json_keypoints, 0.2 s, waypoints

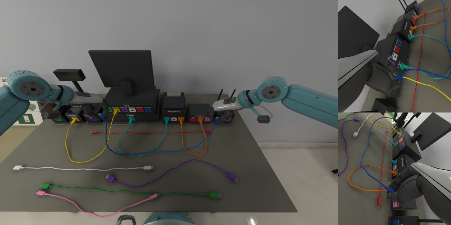R 473 -210 131, 4 -1 -100, 44 90 0, 9, tips 14 34 124, 21 58 125, 4 58 125. L 478 290 160, 2 3 -100, -73 69 0, 9, tips 15 -34 124, 20 -58 125, 3 -58 125. Base. Head 0 46. Camera 148 0 518, 70 0 -72, 0 -100 0
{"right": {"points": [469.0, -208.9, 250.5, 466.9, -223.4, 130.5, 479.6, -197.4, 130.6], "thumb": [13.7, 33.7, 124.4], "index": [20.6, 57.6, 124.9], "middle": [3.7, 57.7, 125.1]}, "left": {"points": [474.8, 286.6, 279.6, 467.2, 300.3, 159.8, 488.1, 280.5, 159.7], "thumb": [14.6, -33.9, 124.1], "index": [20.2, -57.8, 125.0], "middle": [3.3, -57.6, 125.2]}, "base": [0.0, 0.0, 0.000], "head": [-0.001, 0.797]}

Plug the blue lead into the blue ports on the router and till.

{"right": {"points": [468.7, -248.9, 230.5, 470.6, -260.0, 110.6, 475.9, -240.8, 110.5], "thumb": [14.4, 52.7, 117.5], "index": [20.1, 46.0, 120.5], "middle": [4.4, 51.6, 122.6]}, "left": {"points": [473.6, 218.3, 269.6, 472.6, 229.1, 149.7, 482.5, 211.7, 149.7], "thumb": [15.3, -53.8, 117.1], "index": [20.3, -46.2, 120.2], "middle": [4.0, -50.2, 121.7]}, "base": [-0.1, 0.1, 0.000], "head": [0.001, 0.797]}
